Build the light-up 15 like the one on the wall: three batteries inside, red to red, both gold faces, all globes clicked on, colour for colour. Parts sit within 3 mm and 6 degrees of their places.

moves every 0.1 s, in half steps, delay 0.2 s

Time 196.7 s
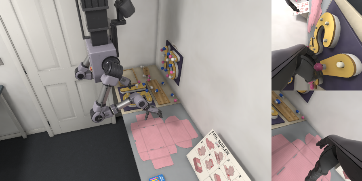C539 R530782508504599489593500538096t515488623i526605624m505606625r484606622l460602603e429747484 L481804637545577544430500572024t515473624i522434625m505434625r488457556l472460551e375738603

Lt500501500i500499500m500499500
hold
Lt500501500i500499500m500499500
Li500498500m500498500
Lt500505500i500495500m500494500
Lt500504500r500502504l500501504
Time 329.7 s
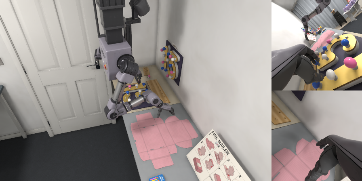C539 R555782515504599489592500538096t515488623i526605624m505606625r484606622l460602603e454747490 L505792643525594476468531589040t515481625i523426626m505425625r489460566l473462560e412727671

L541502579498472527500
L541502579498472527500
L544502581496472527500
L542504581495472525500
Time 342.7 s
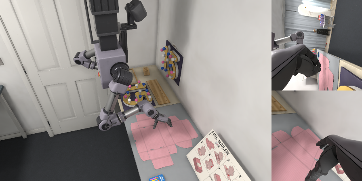C539 R543782480503599489594501533096t515488623i526605624m505606625r484606622l460602603e441747461 L460789571565566461531523592000t515458624i521448625m505451625r488459560l473462554e376711617

hold
hold
hold
hold
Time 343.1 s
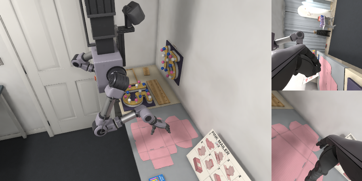C539 R540782474503599489595500532096t515488623i526605624m505606625r484606622l460602603e438747456 L459789565565566461532523592000t515458624i521448625m505451625r488459560l473462555e375711612

hold
hold
L506498517503498508500
L515498534506494515500i500503499
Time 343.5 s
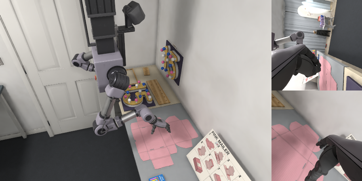C539 R541782474503599489595500532096t515488623i526605624m505606625r484606622l460602603e438747456 L459789566565566461532523592000t515458624i521448625m505451625r488459560l473462555e375711612

L522496553512490525500
L525496561514488530500t500496499
L527496561517488532500
L526498559517488532500
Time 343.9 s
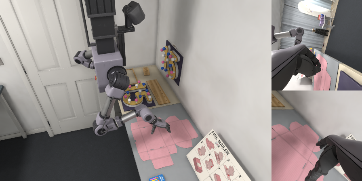C539 R540782474503599489595500532096t515488623i526605624m505606625r484606622l460602603e438747456 L462788575555578469524521595000t515458624i521448625m505451625r488459560l473462555e379708625

L526498557517486532500
L526500559517486534500
L527502561515486534500
L527506563515488532500
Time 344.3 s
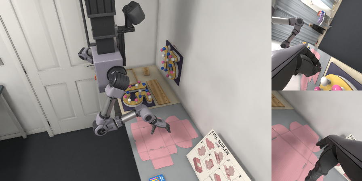C539 R540782474503599489595500532096t515488623i526605624m505606625r484606622l460602603e438747456 L467788586540590482513514598000t515458624i521448625m505451625r488459560l473462555e385707634

L523512551514490524500
L515516534508494515500
L506512515503496508500
hold
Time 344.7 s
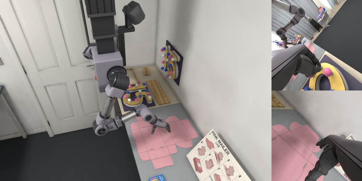C539 R541782474503599489595500532096t515488623i526605624m505606625r484606622l460602603e438747456 L472791598521597494503506600000t515458624i521448625m505451625r488459560l473462555e393711641

hold
hold
hold
Lt500497499
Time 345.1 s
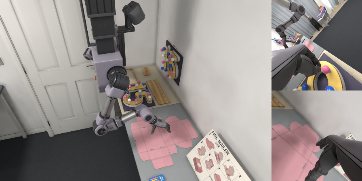C539 R540782474503599489595500532096t515488623i526605624m505606625r484606622l460602603e438747456 L472791599520598494502506600000t515458624i521448625m505451625r488459560l473462555e394712641

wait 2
L500516498
L498530498
L499534496
L500528498
L502528500
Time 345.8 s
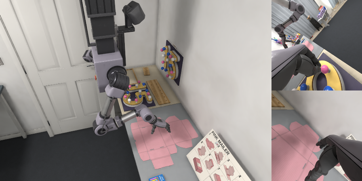C539 R540782473503599489595500532096t515488623i526605624m505606625r484606622l460602603e438747456 L472795599521598494502506600000t515458624i521448625m505451625r488459560l473462555e392718633

L500528500500500502500
L500524502t501491497i500505498m500503498r500500501
Lt501493498i500505499m500502499
L499504504t501492498l500500501
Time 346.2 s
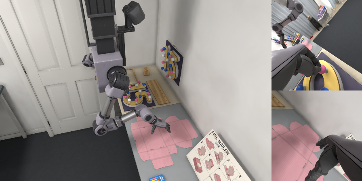C539 R540782474503599489595500532096t515488623i526605624m505606625r484606622l460602603e438747456 L472799598520598493502506600000t515459624i521448625m505452624r488459560l473462555e391723628

L500486502502498502500r500500501
L512474488503492506500
L524470472502484512500t501493498m500502499
L533482459503478518500r500500501
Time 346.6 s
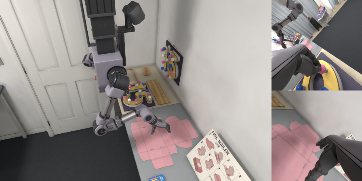C539 R541782473503599489595500532096t515488623i526605624m505606625r484606622l460602603e438747456 L472798599520598494502506600000t515458624i521448626m505451625r489459561l473462556e392721630

L534494457503478520500t501492498i500506498
L536500457503478518500t501491497
L533500461503478518500r500500499
L524506472502484514500
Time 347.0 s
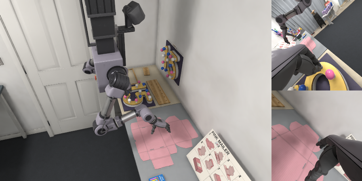C539 R540782474503599489595500532096t515488623i526605624m505606625r484606622l460602603e438747456 L477794592510600498488503599000t515458624i521448626m505451625r489459562l473462556e394735611

L514512484501490508500t501493498i500505498m500502499r500500497l500499498
L505518493t500498499i500503499m500500499r500500498
L500522498t500499499i500502499m500499500r500500501l500501500
L500528500t500498499m500501500l500501502
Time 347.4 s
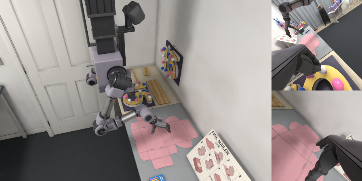C539 R541782474503599489595500532096t515488623i526605624m505606625r484606622l460602603e438747456 L482796585500600500476500597000t515457624i521448626m505451625r488459560l473461555e403746588

L500528502t500496499i500503499
L498526502t501493497i500505498m500503499
L496524503502500502500
L496506503t501492497i500505498
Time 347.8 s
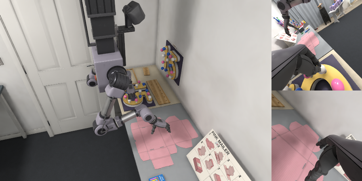C539 R541782474503599489595500532096t515488623i526605624m505606625r484606622l460602603e438747456 L482799585501600499476501597000t515459624i521449626m505452624r489459562l473462556e403746586

L501486504t501491498m500502500
L523474503
L549470503t501492498m500502499
L571482500
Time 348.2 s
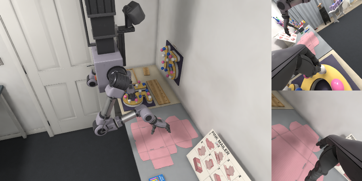C539 R540782474503599489595500532096t515488623i526605624m505606625r484606622l460602603e438747456 L483797585500600500476500597000t515458624i521448625m505452625r489459562l473462556e405747586

L573494502
L555506500t501491497
L532512499t501490496i499507498m500503498
L510518501t501489496m500504498l500500499
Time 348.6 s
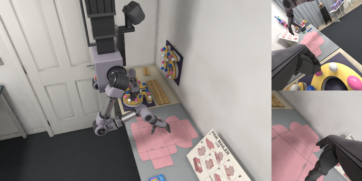C539 R541782474503599489595500532096t515488623i526605624m505606625r484606622l460602603e438747456 L496794585500600500476500597000t515458624i521448626m505451625r489459562l473462556e420754582

L502522502t500496499i500504499m500501500r500500497l500500498
L498528502t500498499i500503498m500499500r500500498l500499498
L500530500t500498499i500502499r500501500l500499500
L498526500t501493498i500505498m500501500r500500502l500500502
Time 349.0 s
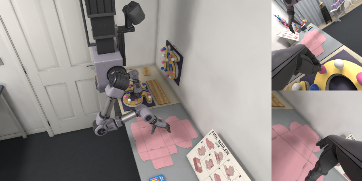C539 R540782474503599489595500532096t515488623i526605624m505606625r484606622l460602603e438747456 L499797585500600500476500597000t515457624i521448626m505451625r489459561l473462555e422754581

Lt502480492i499512495m500506497r500500501l500500501
L498506502t502486495i499509497m500505499
L501486506502498502500t501492498i499506498m500502500
L513474520500488500500
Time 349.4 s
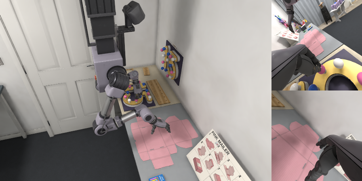C539 R540782474503599489595500532096t515488623i526605624m505606625r484606622l460602603e438747456 L499799585500600499476501597000t515458624i521447626m505453624r489459561l473461556e422754581

L528470540500478500500t500496499i500504499m500500499r500500501l500501501
L538484557500470500500r500500502
L543494561500466500500l500501502
L531504546500474500500t501494498i500505498
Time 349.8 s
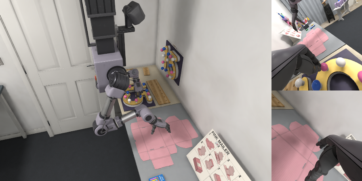C539 R540782473503599489595500532096t515488623i526605624m505606625r484606622l460602603e438747456 L501795589500600500468500595000t515458625i521448626m505452625r489459561l473461556e422754588

L516512524500486500500t501493498
L505520507t501492497i500505498m500502499
L502524502502498498500t501490496i499507497m500503498r500500499l500500499
L500528500t500495498i500504498m500501499r500500497l500500498
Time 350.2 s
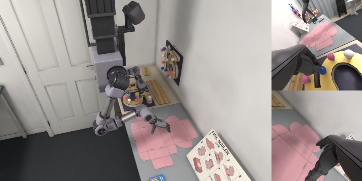C539 R540782474503599489595500532096t515488623i526605624m505606625r484606622l460602603e438747456 L508796599499600500452500588000t515457624i521448626m505451624r489459563l473462558e422753601

L500530498t500498499i500503499m500500501
L498526500t501493498i499507498m500503500r500500499l500499498
L496526501500500502500r500500501l500499500
Lm500503499
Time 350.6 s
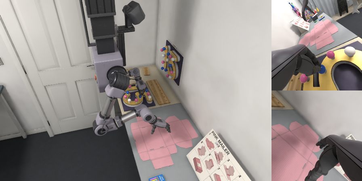C539 R541782474503599489595500532096t515488623i526605624m505606625r484606622l460602603e438747456 L509799599501600500451500587000t515458624i521447626m505451624r489459560l473462556e422753599

Ll500500501
hold
hold
L496506501
L500486498500498500500
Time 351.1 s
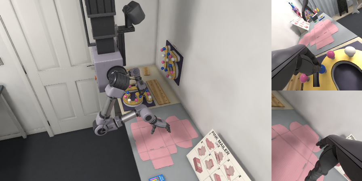C539 R541782474503599489595500532096t515488623i526605624m505606625r484606622l460602603e438747456 L509799599500600500451500587000t515457624i521447626m505452625r489459562l473462556e423753599

L523474495500492500500r500500501
L551472491500484500500t500496499i500503499m500499500r500500502l500500501
L569482486500478500500l500501501
L571492486500476500500t500495498i500504498m500500499l500501501
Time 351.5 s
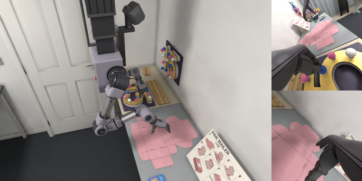C539 R540782474503599489595500532096t515488623i526605624m505606625r484606622l460602603e438747456 L511795598500600500448500585000t515458624i521448626m505452625r489459562l473462556e427755597

L567500489500478500500t501494498m500502499
L565502489500480500500t501492497i500506498m500503499
L547506491500484500500t501488496i499508497m500505498r500500499l500499499
L529510494502490500500t501491497i499507498m500503499r500500497l500500498
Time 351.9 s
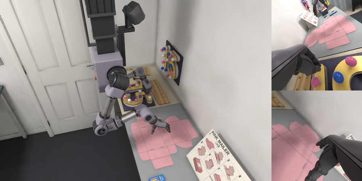C539 R540782474503599489595500532096t515488623i526605624m505606625r484606622l460602603e438747456 L524794596500600500436500577000t515457624i521448626m505451625r489459564l473462557e437757588

L512518498t500498499i500503499m500499500l500500498
L504522499500498498500t500499499l500500499
L500530500i500502499r500500501l500500501
L498532500t500497499i500503499
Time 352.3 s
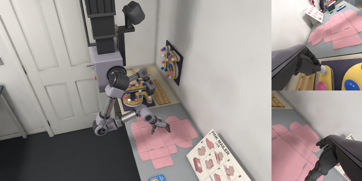C539 R540782474503599489595500532096t515488623i526605624m505606625r484606622l460602603e438747456 L531797594500600500431500572000t515457624i521448626m505451625r489459561l473462556e443758583

L498528500t501492497i500506498m500503499
L494524501t501492498
L494506501
L492486503
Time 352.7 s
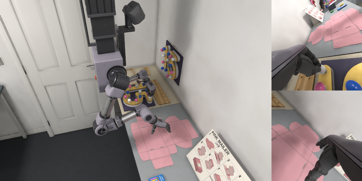C539 R541782474503599489595500532096t515488623i526605624m505606625r484606622l460602603e438747456 L532799594501600499430501572000t515459624i521448626m505452624r489459562l473462557e443758583

L491474520500490502500
L491470538500478500500t500494498i500504498m500500499r500500501
L487484552500468500500i500505498m500501499
L484496557500466500500t501492497
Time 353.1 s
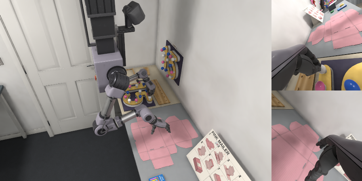C539 R541782473503599489595500532096t515488623i526605624m505606625r484606622l460602603e438747456 L531795597500600500427500568000t515458624i521448626m505452624r489459562l473462557e441758587

L488506544500474500500t501489496i499507497m500504498
L495512523502486500500t501488496i499508497r500500499l500499499
L499518506t501487496i499509497m500505498r500500498
L498522500t501490496i499507497m500503498r500500497l500500498
